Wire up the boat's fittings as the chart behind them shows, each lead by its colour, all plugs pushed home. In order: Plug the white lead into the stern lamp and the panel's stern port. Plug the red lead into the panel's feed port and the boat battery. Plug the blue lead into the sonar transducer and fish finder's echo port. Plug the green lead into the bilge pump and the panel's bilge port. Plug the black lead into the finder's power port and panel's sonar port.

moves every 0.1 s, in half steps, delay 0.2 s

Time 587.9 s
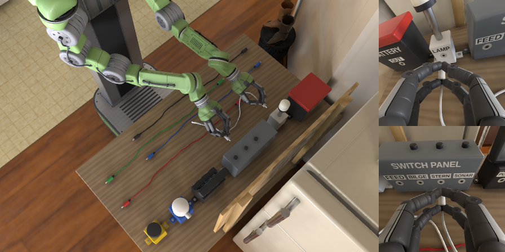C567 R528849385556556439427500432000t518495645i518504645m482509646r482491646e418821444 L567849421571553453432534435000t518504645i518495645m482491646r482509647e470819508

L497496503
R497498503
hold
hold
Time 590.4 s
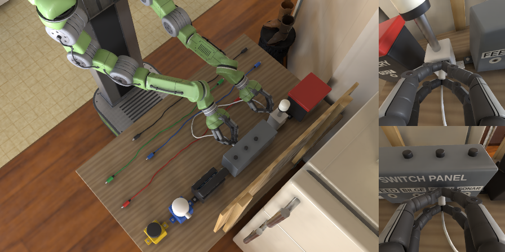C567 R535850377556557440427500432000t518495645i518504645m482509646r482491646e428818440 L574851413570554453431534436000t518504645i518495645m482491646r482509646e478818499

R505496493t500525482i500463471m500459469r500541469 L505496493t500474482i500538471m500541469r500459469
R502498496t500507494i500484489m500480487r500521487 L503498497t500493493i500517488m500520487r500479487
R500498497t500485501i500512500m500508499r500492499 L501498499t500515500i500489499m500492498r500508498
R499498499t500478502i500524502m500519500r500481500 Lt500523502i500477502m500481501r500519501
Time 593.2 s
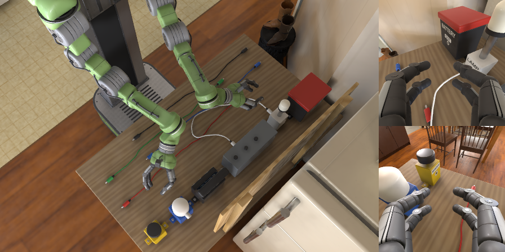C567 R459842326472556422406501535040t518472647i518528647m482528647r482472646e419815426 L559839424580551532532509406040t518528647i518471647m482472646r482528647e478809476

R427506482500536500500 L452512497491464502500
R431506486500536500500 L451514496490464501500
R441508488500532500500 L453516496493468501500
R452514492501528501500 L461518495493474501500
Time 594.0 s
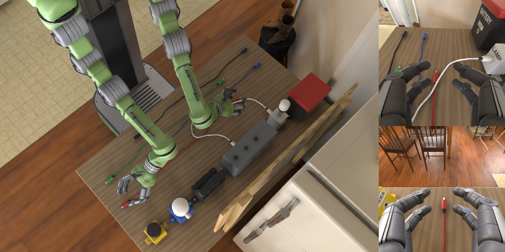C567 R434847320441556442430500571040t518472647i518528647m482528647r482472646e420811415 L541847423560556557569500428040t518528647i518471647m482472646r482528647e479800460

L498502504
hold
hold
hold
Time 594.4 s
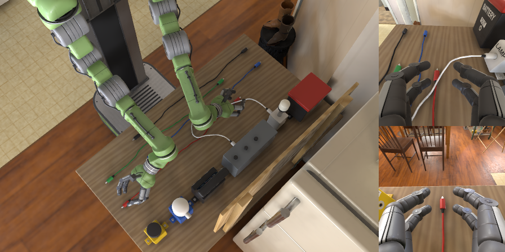C567 R433849320441557443431500572040t518472647i518528647m482528647r482472646e420811414 L541849423560556557569500428040t518528647i518471647m482472646r482528647e479801460

L500498503500498500500
R501498501
R503498503
hold
hold
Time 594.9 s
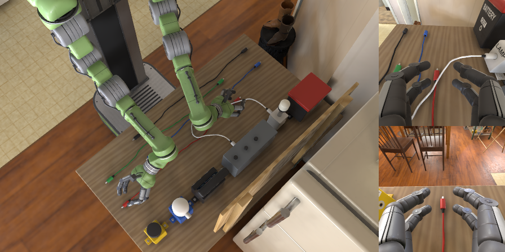C567 R434849320441557443431500572040t518472647i518528647m482528647r482472646e420811414 L541848423559556558570500428040t518528647i518471647m482472646r482528647e479801459

hold
R499504501t500507500i500495500m500494500r500505500
R499512501t500512500i500489500m500488500r500511500
R497516503500498500500t500513500i500488500m500488500r500511500 L500498503
R497518503t500506500i500488500m500489500r500512500
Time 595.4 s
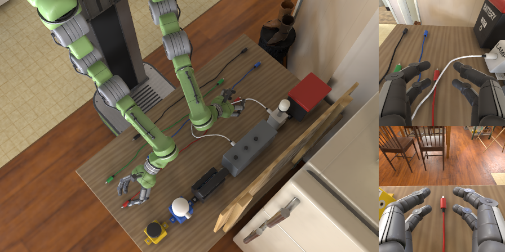C567 R434849320441557443431500572037t518474647i518527647m482527647r482473646e420811414 L541849423559556558570500428040t518528647i518471647m482472646r482528647e479801459

R497520503t500505500i500495500m500494500r500505500
R499520501i500496500m500496500r500505500
R499520501t500507497i500493497m500493497r500506497
R499518501t500501500i500498500m500499500r500502500
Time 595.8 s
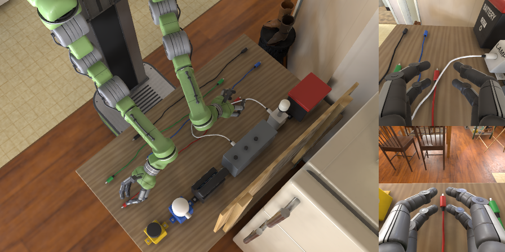C567 R433854320441557442430500572011t518486647i518514647m482513647r482485647e420813414 L541848423559556558570500428040t518528647i518471647m482472646r482528647e479801459

R497516503t500499500
R497512503t500498501m500502501
R497510503
R499506501
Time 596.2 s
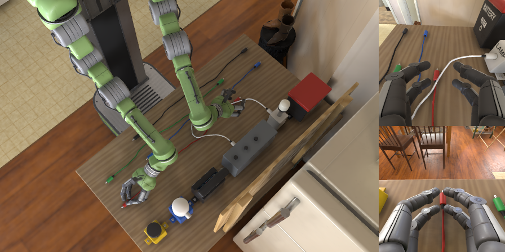C567 R433858319441557442430500572007t518488646i518511646m482511647r482488646e420814414 L541849423559556558570500428040t518528647i518471647m482472646r482528647e479801459

R496504498
R493502495
R490500495
R492500497
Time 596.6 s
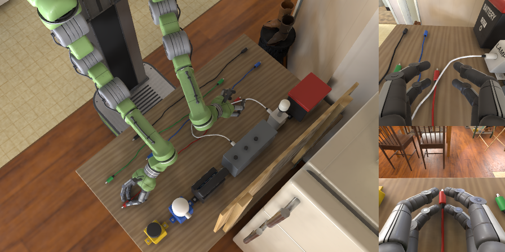C567 R433860319441557442430500572007t518488647i518512647m482512646r482488646e420814414 L541849423559556558570500428040t518528647i518471647m482472646r482528647e479801459

hold
R499500501
hold
Rm500501501
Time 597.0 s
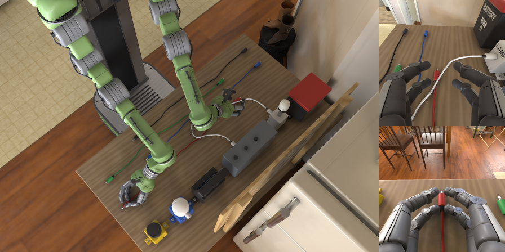C567 R432860318441557442430500571007t518488647i518512647m482511647r482488646e419814413 L541848423559556558570500428040t518528647i518471647m482472646r482528647e479801459

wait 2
Rt500505500i500495500m500495500r500504500
hold
Rt500505500i500495500m500499500r500505500
Rt500503499i500496498m500494498r500505498
Rt500512493i500481489m500479489r500520489
Rt500523485i500467477m500464476r500535477
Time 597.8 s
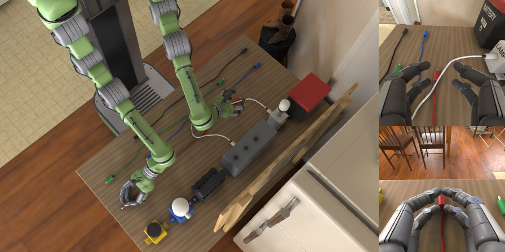C567 R432860318441557442430500571000t518493647i518508647m482510647r482489647e419814413 L541848423559556558570500428040t518528647i518471647m482472646r482528647e479801459

Rt500525484i500464475m500461473r500538474
Rt500530479i500458466m500454464r500544465
hold
R496496498 L494498500
R490486492m500454463 L485498495
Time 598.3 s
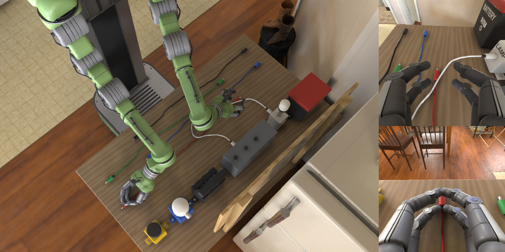C567 R432860318441557442430500571000t518496645i518505645m482509646r482491646e419814413 L541848423559556558570500428040t518528647i518471647m482472646r482528647e479801459

R481478485 L477498489499502501500
R474478477r500545464 L468498486
R467482473 L464498484499502499500
R465486470 L463498482499504499500
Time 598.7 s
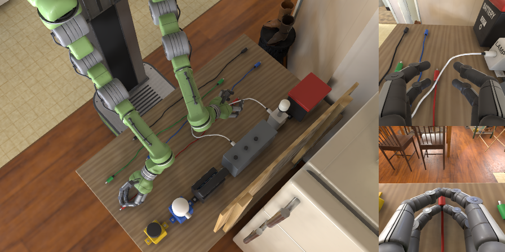C567 R430858316441557442430500572000t518496645i518504645m482509647r482491646e419814413 L538849421559557557569500428040t518528647i518471647m482472646r482528647e478800458

R463488468e495494488 L461498481e484506485
R464488465 L461498481
R466490468 L466498483500502500500
R473490476 L472498487
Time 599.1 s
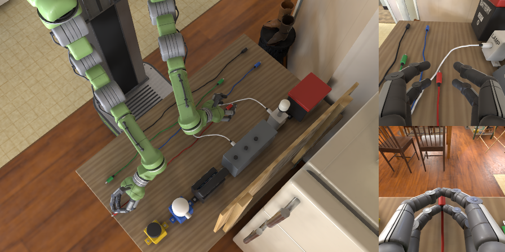C567 R423855309441557442430500572000t518496645i518504645m482509647r482491646e416813409 L531848416561557556568500426040t518528647i518471647m482472646r482528647e474800456

R481494488 L482500495
R492494497 L492498500499500501500
hold
hold
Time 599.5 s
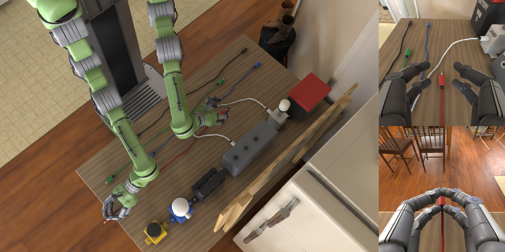C567 R417854303441557443430500572000t518496645i518504645m482509647r482491646e414812406 L525848413561557555567500426040t518528647i518471647m482472646r482528647e471799453

hold
hold
hold
L501498504
hold
